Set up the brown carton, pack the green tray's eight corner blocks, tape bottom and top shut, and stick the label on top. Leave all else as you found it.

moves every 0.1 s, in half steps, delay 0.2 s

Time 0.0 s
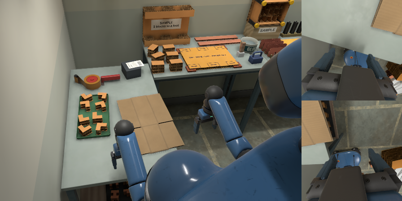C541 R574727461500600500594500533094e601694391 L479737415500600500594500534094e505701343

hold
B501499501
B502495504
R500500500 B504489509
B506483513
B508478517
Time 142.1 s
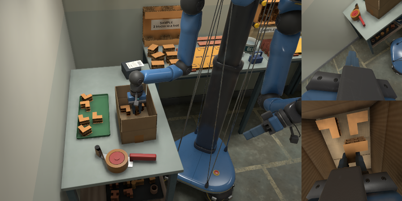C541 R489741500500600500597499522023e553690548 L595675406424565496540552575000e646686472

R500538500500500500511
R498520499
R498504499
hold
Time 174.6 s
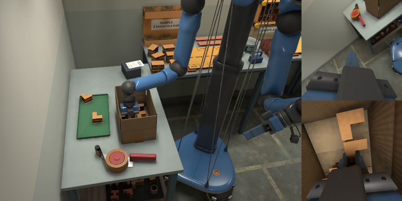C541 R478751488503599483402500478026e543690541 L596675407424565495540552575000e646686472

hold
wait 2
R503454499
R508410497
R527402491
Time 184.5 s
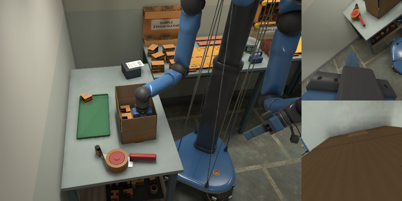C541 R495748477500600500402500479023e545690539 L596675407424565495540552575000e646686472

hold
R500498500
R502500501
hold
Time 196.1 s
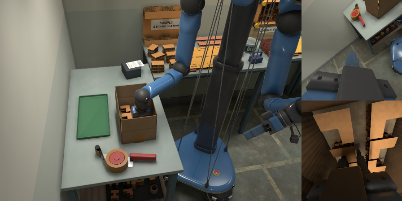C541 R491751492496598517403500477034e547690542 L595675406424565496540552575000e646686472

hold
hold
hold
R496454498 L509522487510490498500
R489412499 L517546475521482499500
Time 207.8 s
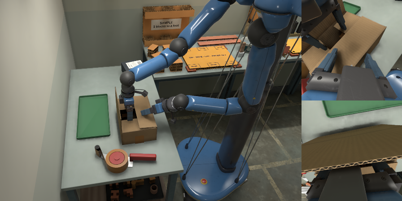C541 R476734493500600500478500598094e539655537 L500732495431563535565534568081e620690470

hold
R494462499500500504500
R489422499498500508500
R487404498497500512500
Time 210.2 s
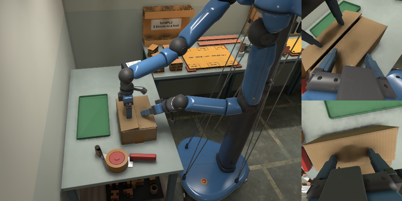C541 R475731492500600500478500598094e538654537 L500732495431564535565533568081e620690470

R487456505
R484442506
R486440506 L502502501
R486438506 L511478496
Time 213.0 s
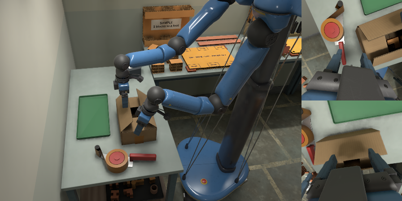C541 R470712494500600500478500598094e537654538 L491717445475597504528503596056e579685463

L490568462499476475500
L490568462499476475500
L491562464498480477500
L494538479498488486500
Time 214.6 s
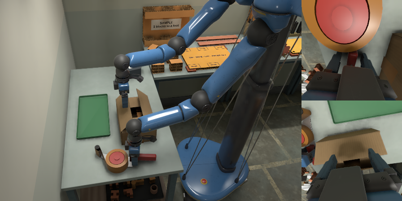C541 R470712494500600500478500598094e537653538 L488757434500600500501500600056e561676456

L502500501500500500460
L500500500500500500460
L500500500500500500460
hold
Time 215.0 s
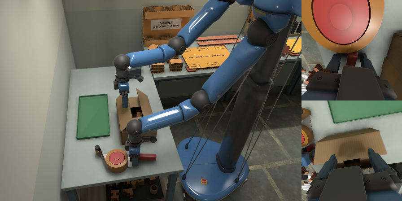C541 R470712494500600500478500598094e537653538 L488757434500600500501500600056e561676456

L502500501500500500460
L502500501500500500472
hold
hold
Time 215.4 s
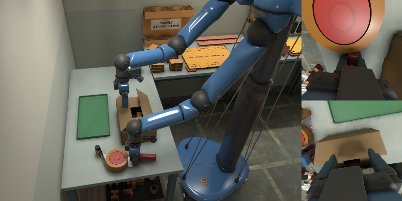C541 R470712494500600500478500598094e537653538 L488757434500600500501500600026e561676457

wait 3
R505488507495512493500 L501472503
R508476515490524484500 L501444503497502501500
R511472519487526480500 L494428508488510505500
R513472520486526480500 L495426515479520507500
R513472520487526480500 L497428521473524509500
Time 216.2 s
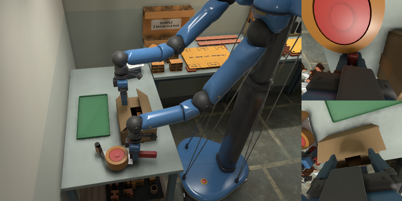C541 R471708496509599493493508599094e535654541 L488748435500600497504503600026e565678459

R511470519487526480500 L497432521472524511500
R510472516487528480500 L497434521473524509500
R508472515487528480500 L497434521473524509500
R508472515486526482500 L495434520473524509500
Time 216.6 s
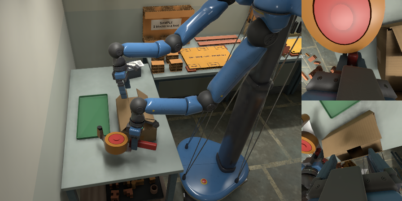C541 R473702500521596480515517597094e533654547 L487733439491597477522524594026e571682465

R509472518486526484500 L497436521473524509500
R507474517484528488500 L496434522472524511500
R505474513483530489500 L497434525473524509500
R507474512481528489500 L495432524475524510500
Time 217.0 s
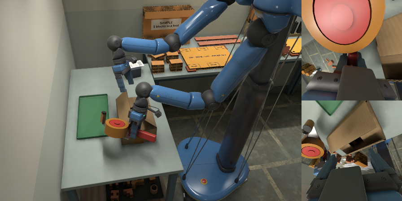C541 R475696504526590464538525589094e533658553 L486719444479589460537545582026e576685470

R505472513482528487500 L496432522475524510500
R505472513485528486500 L496432522473524509500
R506472514486526484500 L495432524473524509500
R506472514485526481500 L495432524475524510500
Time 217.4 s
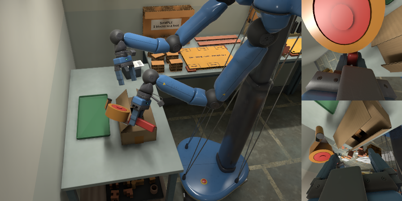C541 R476690507525581447559531575094e535663560 L485704449466578448547562562026e580686473

R506472516485524481500 L495432524474524512500
R506470516486524480500 L497432525472524511500
R507470517485524477500 L497432525473524509500
R507470517485522475500 L494430526475524510500
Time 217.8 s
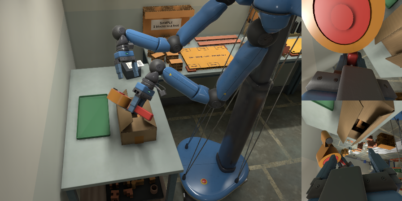C541 R477683510524571434576528558094e537666565 L484689455450564441553576538026e584687476

R505470518488522474500 L496430527475524510500
R506468519488520474500 L496432527475524510500
R506468519488520474500 L496432527475524510500
R506468521489522477500 L498430528475524510500
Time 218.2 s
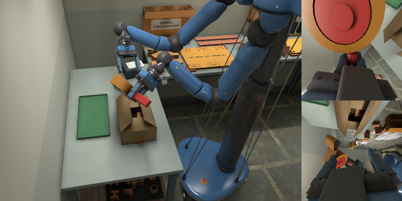C541 R478677514525559423589517542094e538668570 L483674460436548441553584511026e586688477

R504468520488524479500 L497430530475524510500
R505468518487526480500 L497430530475524510500
R504472515488526483500 L497432530475524510500
R502482510492516489500 L497432530475524510500
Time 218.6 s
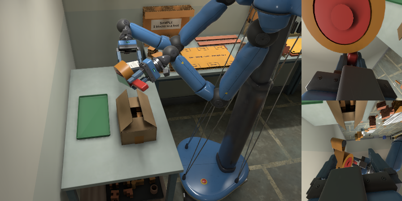C541 R478670518519548414597504523094e542671574 L482659467422532446547587484026e588688478

L498430532475526510500
L497430530475526510500
R500500500 L497432530475524510500
L498432530475524510500
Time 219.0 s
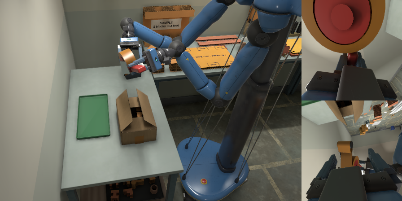C541 R479668519515544411599500516094e544672575 L481644474411517457536583458026e589688478

L499432533475524510500
L499432533475524510500
L498436530478522509500
L500460518488514507500
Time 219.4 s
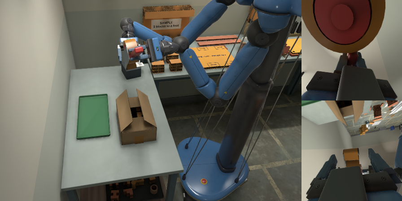C541 R478668520515544411599500516094e544672575 L480630481404504473521574436026e587687479

hold
hold
hold
R502502501 L503500499
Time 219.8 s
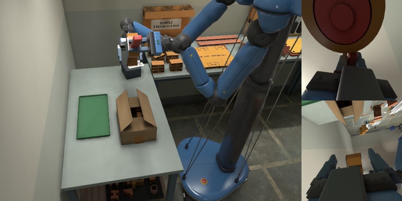C541 R478668519515544411599500516094e544672575 L480625483402499478515570430026e585687479

R502510501e500512500 L502508501e497512501
R502524501e500526500 L502522501e495526502
R502536501e500538500 L500534500e497538501
R500544500e502542501 L500542500e503542499
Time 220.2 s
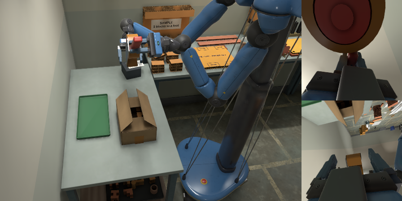C541 R479671520515544411599500516094e544675575 L480628483402500478515570430026e586690479

R500550500e504544500 L500550500e508544497
R503548499e503544499 L502548501e505542498
R503542499e502542501 L503540499e500542500
R502538501e500540500 L503536499e497540501
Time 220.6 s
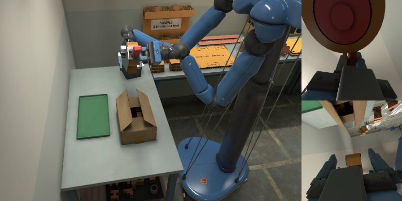C541 R478682520515544411599500516094e544685576 L480639483402500478515570430026e587700479

R500538500e500540500 L502536501e497540501
R500538500e500540500 L502538501e497540501
R502538501e500542500 L502538501e497540501
R502540501e502542501 L503538499e498540499
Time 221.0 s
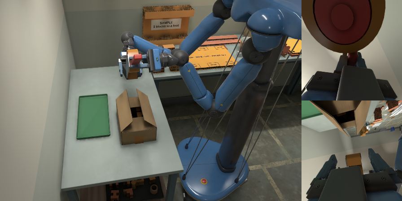C541 R478691519515544411599500516094e544694575 L480648483402500478515570430026e587709479

R502542501e502542501 L503538499e500540500
R503538499e500540500 L502538501e497540501
R501538498e500540500 L500538500e497540501
R500536500e500540500 L500534500e495538502
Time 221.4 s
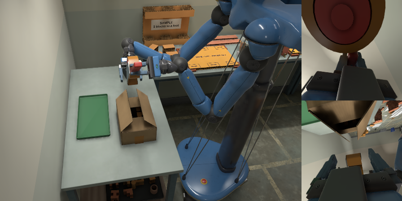C541 R479700520515544411599500516094e544703576 L480657483402500478515570430026e587718479

R500530500e497538501 L502528501e489538504
R502518501e497528501 L502516501e489528504
hold
L503496499504500502500
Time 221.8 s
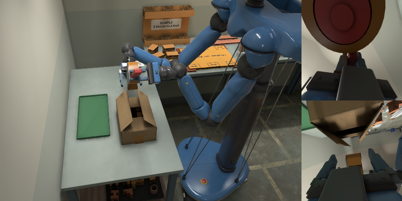C541 R478707519515544411599500516094e544711575 L480664483402500478515570430026e585726479

hold
hold
hold
R500524500487500498500
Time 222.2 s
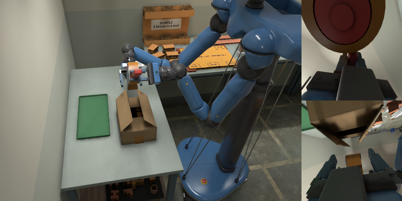C541 R479706520515544411599500516094e544711575 L480663483402499478515571431026e585726479

R501546503475500497500
R502554505471500495500
R500552504473500496500
R501552503473500496500
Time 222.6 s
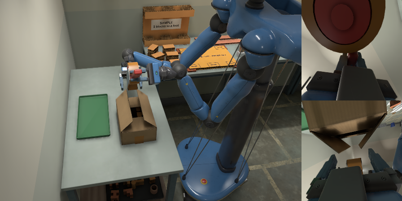C541 R479714520516530406599500517094e547714577 L480664483402499478515571431026e585726479

R501552503475502497500
R501550503481502497500 L500500500
R503548504488500497500
R502544501493500496500
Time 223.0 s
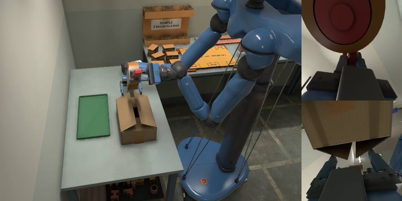C541 R479724521516511402599501516093e549715578 L481663483402499478515571431026e586726479

R500542500
R500530500503500499500
hold
hold
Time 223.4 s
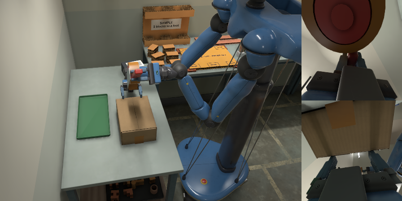C541 R479728521516504401599500516094e548714579 L481663483402499478515571431026e586726479

hold
L487524531
R498526499508500502500 L480550564503500499500
L477560578
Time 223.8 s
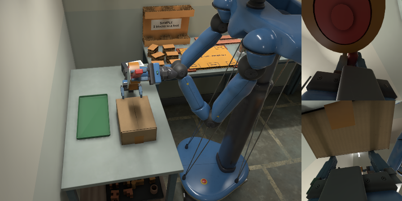C541 R479728521516503401599500516094e548714579 L481665486402499478515571431026e586726480

L478558576499502497500
L480552564491502496500
L484546550483502494500
L485544544478502494500
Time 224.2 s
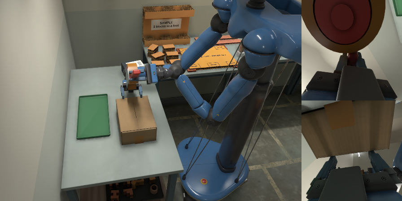C541 R479728521516503401599500516094e548714579 L477678502402500478516568429026e589726482

L485544544478500494500
L484538541478500494500
L485530539478500496500
L486528538478500496500
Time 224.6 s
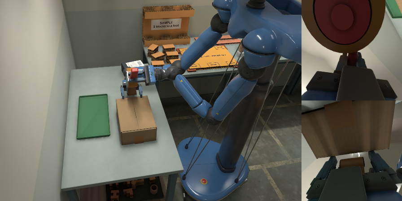C541 R479728521516503401599500516094e548714579 L475687512402500478518553417026e589726485

L488526534478502494500
L490514520478502494500
L493502505480500495500
L494498499488500497500
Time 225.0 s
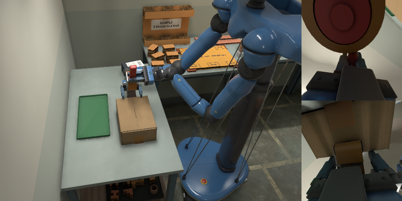C541 R479728521516503401599500516094e548714579 L474691518402500479520536409026e588725487

L495498493495500497500
L498492481503500499500
L501486471508500502500
L501486467513498502500
